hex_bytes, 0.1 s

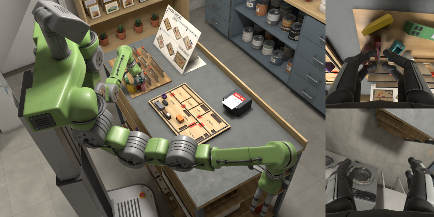R 271 1054 532, 0 100 0, 61 0 79, 126, tips 18 -74 147, 18 74 147, -18 74 147, -18 -74 147. L -266 1292 1458, 21 97 12, -49 0 87, 12, tips 18 14 147, 18 -14 147, -18 -14 146, -18 14 146. Base. Camera 1353, -7 73 68, 100 10 0

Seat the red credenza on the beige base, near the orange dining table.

800800800800800800000800800800800800800800800800800800800800800800800800800FE080079C7FC8008607FA80080E8018007F2801800800800
